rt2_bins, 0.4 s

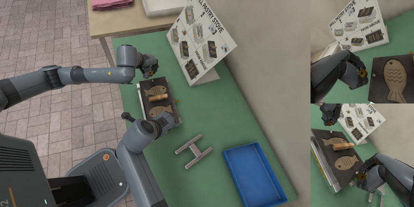R 531 -59 121, 0 0 -100, 100 8 0, 20, tips 17 30 123, 25 66 124, 6 67 124, -14 62 121. L 645 188 118, -1 0 -100, -97 -25 1, 20, tips 17 -30 123, 25 -66 124, 6 -67 124, -14 -63 121. Base. Camera 406 -178 723, 25 33 -91, 81 -58 1

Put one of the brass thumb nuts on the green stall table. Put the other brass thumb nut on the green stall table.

0 91 108 101 128 128 71 243 128 132 126 127 126 128 128 127 128 128 128 128 130 167 100 128 127 150 242 128 123 127 127 131 127 128 129 127 128 128 128 128 128 128
